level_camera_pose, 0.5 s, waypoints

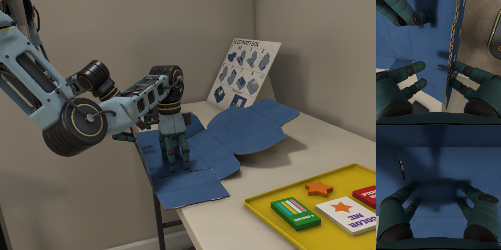R -67 373 886, 0 100 0, -27 0 96, 77, tips 19 -47 131, 19 47 131, -19 47 131, -19 -46 131. L -166 333 1004, 49 86 14, -83 50 -23, 42, tips 19 29 113, 19 -29 113, -19 -29 113, -19 30 114. Base. Camera 389, -3 30 95, 100 9 0
R483593472500600500473500596077t500500500i500500500m500500500r500500500 L458583501549586514417550477042t500500500i500500500m500500500r500500500 B500500500

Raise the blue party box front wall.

R483596471500600500473500596077 L456583504544589512414545476040t500499499r500499499
